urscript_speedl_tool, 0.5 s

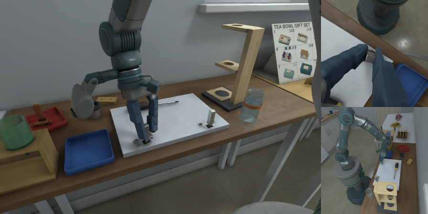R -43 318 368, 20 95 -25, -79 0 -62, 16. Base. Camera 378, 0 53 85, 100 -1 0

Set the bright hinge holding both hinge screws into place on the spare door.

speedl(in_tool([-0.001, 0.000, 0.001, -0.07, 0.00, 0.21]), a=5)
rq_move(229)
set_base([0.000, 0.000, 0.000])
